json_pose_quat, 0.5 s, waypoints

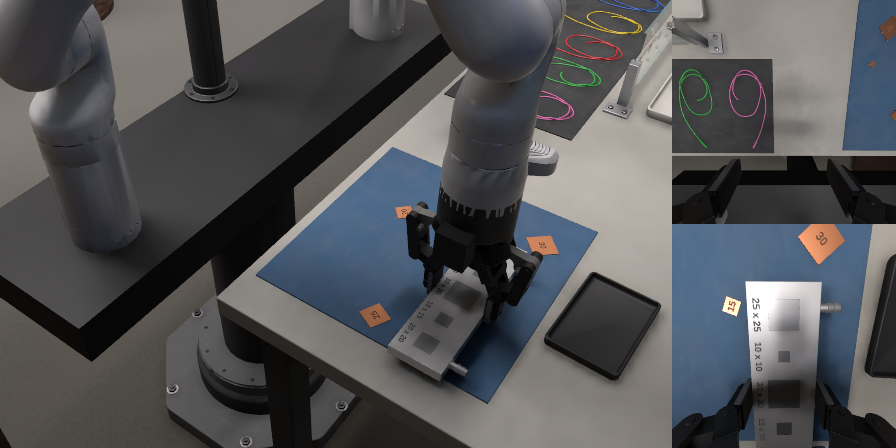R 525 -232 30, 0 0 -100, 100 1 0, 60. L 373 103 145, 0 0 -100, 0 -100 0, 85. Camera 711 -723 604, -42 59 -69, 82 58 0
{"right": {"position": [0.525, -0.232, 0.030], "rotation": [0.000, 0.704, 0.710, 0.001], "gripper": 0.060}, "left": {"position": [0.373, 0.103, 0.145], "rotation": [0.000, -1.000, 0.000, 0.000], "gripper": 0.085}}

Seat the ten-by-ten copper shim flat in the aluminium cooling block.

{"right": {"position": [0.530, -0.232, 0.020], "rotation": [0.001, 0.704, 0.710, 0.001], "gripper": 0.050}}
